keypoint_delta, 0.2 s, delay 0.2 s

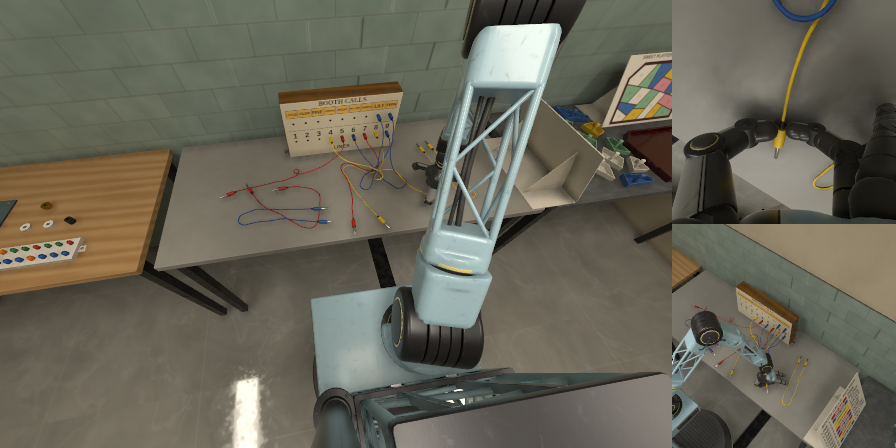R 386 775 615, 8 100 1, 47 -5 88, 8, tips 0 -20 157, 30 119 162, 0 12 159, -30 120 161. Base. Camera 781, 0 85 53, 100 0 0

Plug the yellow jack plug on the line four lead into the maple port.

R500475499504500508496501494t500513494i500488508m500482490r500488508 B500500500
